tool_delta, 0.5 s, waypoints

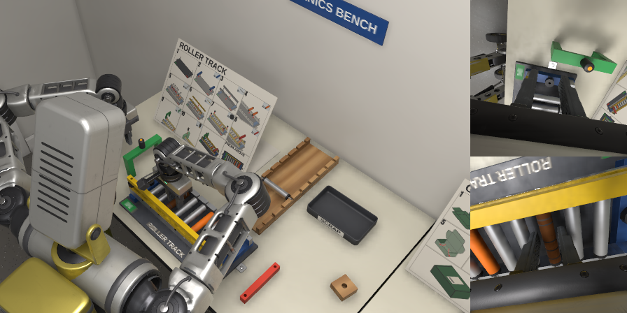R -170 1146 840, 0 100 0, -72 0 70, 27. L -323 1041 963, 0 100 0, 70 0 71, 32. Base. Camera 1208, 0 75 66, 100 0 0

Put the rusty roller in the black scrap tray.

R500500502500500500482 L500500500
